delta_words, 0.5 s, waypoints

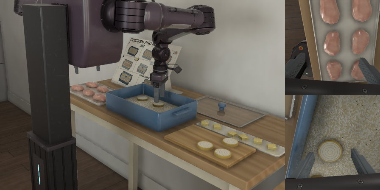R 91 489 1450, 0 100 1, -37 1 -93, 74. L -278 421 1668, 1 100 0, 84 -1 55, 110. Base. Camera 560, 1 31 95, 100 -2 0

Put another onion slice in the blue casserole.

R right 37 up 42 near 95 tipaway 0 L up 1 near 1 tipaway 0 B500500500
